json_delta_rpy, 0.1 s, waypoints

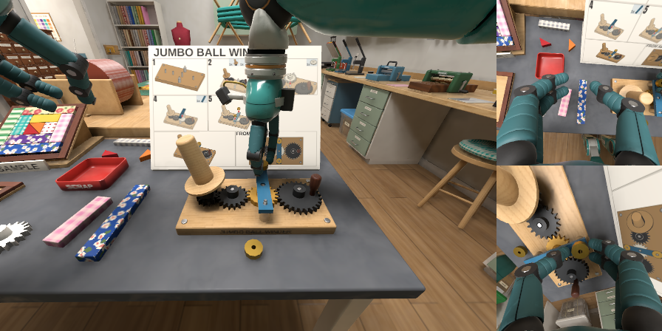R 493 -25 73, 0 0 -100, 95 -31 0, 28, tips 0 -23 145, 12 22 147, -12 22 146. L 449 246 204, 58 1 -81, 2 -100 1, 31, tips 0 24 145, 12 -24 147, -12 -24 147. Base. Head 0 32. Camera 197 0 251, 85 0 -53, 0 -100 0

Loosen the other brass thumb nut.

{"right": {"rotation": {"roll": 0.1, "pitch": -0.4, "yaw": -42.8}, "thumb": {"thumb_x": 0.0, "thumb_y": 0.4, "thumb_z": -0.1}, "index": {"index_x": 0.0, "index_y": -0.3, "index_z": -0.2}, "middle": {"middle_x": 0.0, "middle_y": -0.8, "middle_z": -0.1}}, "left": {"position": {"x": -0.2, "y": -0.1, "z": -0.1}, "rotation": {"roll": 0.4, "pitch": 0.0, "yaw": -0.1}, "thumb": {"thumb_x": 0.0, "thumb_y": 0.3, "thumb_z": 0.1}, "index": {"index_x": 0.0, "index_y": -0.4, "index_z": 0.1}, "middle": {"middle_x": 0.0, "middle_y": -0.4, "middle_z": 0.1}}, "base": {"forward": 0.0, "left": -0.1, "turn_left": 0.0}, "head": {"pan": 0.6, "tilt": -0.5}}
